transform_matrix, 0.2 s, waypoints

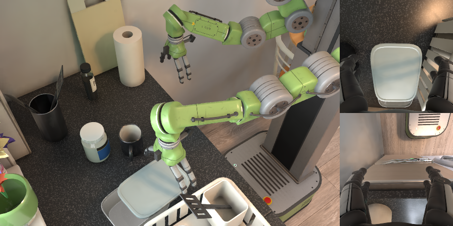R 389 -365 26, 0 0 -100, 0 100 0, 126, tips 18 -74 147, 18 74 147, -18 74 147, -18 -74 147. L 701 62 103, 0 0 -100, -13 99 0, 126, tips 19 87 138, 18 -88 138, -18 -88 138, -18 88 138. Camera 1007 531 1056, -35 -53 -77, -83 55 0
right matrix: -1.000 0.000 -0.001 0.389 0.000 1.000 0.001 -0.365 0.001 0.001 -1.000 0.026; gripper: 0.126; thumb: 0.018 -0.074 0.147; index: 0.018 0.074 0.147; middle: -0.018 0.074 0.147; ring: -0.018 -0.074 0.147
left matrix: -0.992 -0.127 -0.003 0.701 -0.127 0.992 0.001 0.062 0.003 0.002 -1.000 0.103; gripper: 0.126; thumb: 0.019 0.087 0.138; index: 0.018 -0.088 0.138; middle: -0.018 -0.088 0.138; ring: -0.018 0.088 0.138

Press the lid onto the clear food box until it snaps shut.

right matrix: -1.000 0.001 -0.002 0.389 0.001 1.000 0.002 -0.365 0.002 0.002 -1.000 0.026
left matrix: -0.992 -0.128 -0.005 0.701 -0.128 0.992 0.002 0.062 0.005 0.002 -1.000 0.113; thumb: 0.019 0.088 0.137; ring: -0.018 0.087 0.138
